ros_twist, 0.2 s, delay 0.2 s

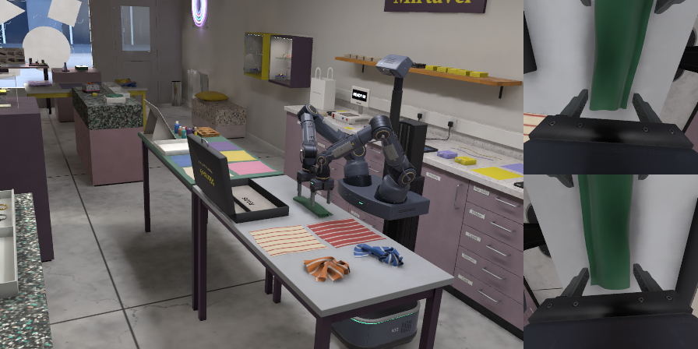R 439 -60 908, 0 0 -100, 100 0 0, 82. L 444 78 908, 0 0 -100, -100 0 0, 82. Base. Camera 1746 2031 1774, -43 -85 -30, -90 43 4

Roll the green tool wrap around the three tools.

right_twist: {linear: {x: 0.012, y: 0.001, z: -0.066}, angular: {x: 0.00, y: 0.00, z: 0.00}}
right_gripper: {position: 0.082}
left_twist: {linear: {x: 0.012, y: 0.003, z: -0.067}, angular: {x: 0.00, y: 0.00, z: 0.00}}
left_gripper: {position: 0.082}
cmd_vel: {linear: {x: 0.000, y: 0.000}, angular: {z: 0.00}}
